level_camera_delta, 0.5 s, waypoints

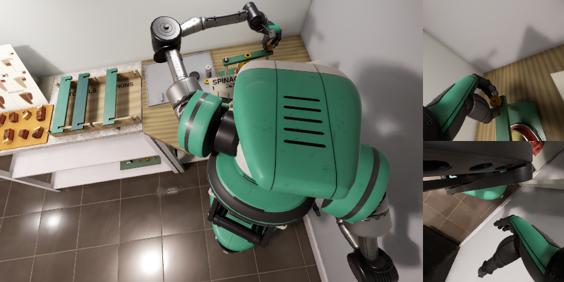R 350 993 107, 24 46 -86, -3 89 46, 96, tips 15 -12 123, 21 106 124, 4 106 125, -13 107 122, -28 104 102. L 200 742 772, 0 100 1, -85 0 -53, 22, tips 16 -29 124, 24 -66 125, 6 -66 125, -10 -43 56, -22 -42 51. Base. Camera 1778, -7 91 40, 100 8 0

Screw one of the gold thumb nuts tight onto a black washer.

R500500500 L500500501500597500485t499491498i500504499m500503499r500501500l501501501 B500500500
